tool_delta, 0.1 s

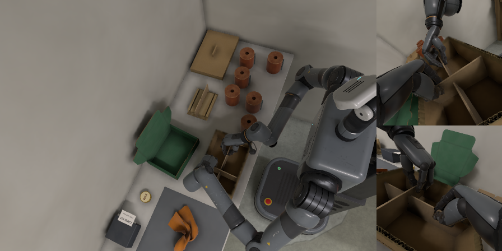R -9 1396 414, -21 93 -32, -94 -10 33, 0, tips 17 39 123, 24 53 125, 6 52 124, -14 43 56. L -83 1381 341, 5 100 8, -43 9 -90, 0, tips 16 -39 123, 24 -53 125, 6 -54 125, -14 -43 56. Base. Camera 1468, -13 92 37, 99 14 0

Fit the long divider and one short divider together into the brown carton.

R499501501500500500500t504530485i498480490m500485491r500500500 L499501512500500500500t506470485i498522489m500513493r500500500 B500500500
